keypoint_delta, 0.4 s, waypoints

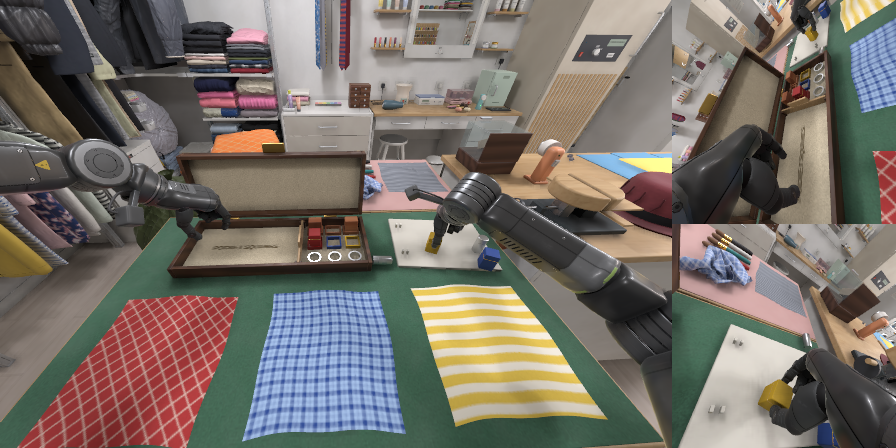R 274 416 442, 0 100 0, 41 0 91, 18, tips 15 24 124, 15 69 126, 6 44 74, -10 40 66, -21 39 60. L -283 342 385, -10 98 14, -79 1 -61, 26, tips 15 -19 124, 15 -75 125, 6 -43 74, -10 -40 66, -21 -39 59. Base. Head -3 30. Camera 1270, 1 64 77, 100 -1 0

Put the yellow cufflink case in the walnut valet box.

R500500500507500515493500485t501513497i502486496m500500497r500500497l500500498 L500500500504500503497500497t500500500i500500500m500500500r500499500l500500500 B500500500
